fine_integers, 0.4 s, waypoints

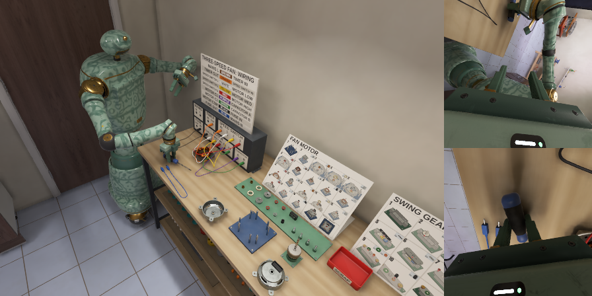R 501 -229 26, -1 0 -100, 30 95 0, 29. L 401 46 303, -18 -77 -62, -14 -60 79, 47. Base. Camera 1082 -1178 932, -23 77 -60, 95 31 4
50105,-22851,2616,-4746,-30928,31,2884,40122,4620,30329,22261,-2554,-1222,4673,0,0,0

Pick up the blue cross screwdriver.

49618,-21469,16644,-10419,-27652,-897,14,40092,4630,30355,22261,-2557,-1216,4673,10,18,-4
